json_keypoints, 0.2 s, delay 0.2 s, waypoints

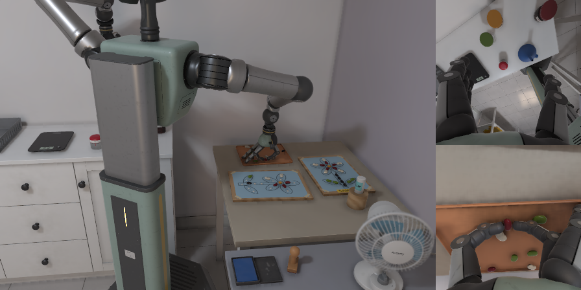R 506 -310 5, -2 3 -100, -58 82 3, 14, tips 0 -17 128, 23 103 129, 0 15 131, -23 103 129. L 341 443 427, 0 0 -100, 0 -100 0, 126, tips 0 76 145, 23 -74 147, 0 -74 147, -23 -74 147. Base. Camera -990 -733 839, 82 37 -44, 42 -91 1
{"right": {"points": [507.8, -313.1, 125.4, 515.7, -323.5, 4.9, 496.2, -296.0, 6.0], "thumb": [0.0, -16.8, 128.4], "index": [23.0, 102.6, 128.9], "middle": [0.0, 14.7, 130.8], "ring": [-23.0, 102.9, 129.0]}, "left": {"points": [341.4, 443.4, 546.8, 341.0, 370.2, 426.9, 341.0, 516.3, 426.7], "thumb": [0.0, 75.7, 144.9], "index": [23.0, -74.1, 146.5], "middle": [0.0, -74.1, 146.5], "ring": [-23.0, -74.1, 146.5]}, "base": [0.0, 0.0, 0.000]}

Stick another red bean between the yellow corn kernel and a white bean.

{"right": {"points": [507.8, -313.2, 125.4, 511.7, -317.9, 5.1, 500.2, -301.6, 5.8], "thumb": [0.0, -12.8, 127.6], "index": [23.0, 99.2, 131.9], "middle": [0.0, 8.0, 128.5], "ring": [-23.0, 100.3, 131.5]}, "left": {"points": [341.8, 443.2, 546.9, 341.5, 370.0, 427.0, 341.5, 516.1, 426.9]}, "base": [0.1, 0.1, 0.000]}
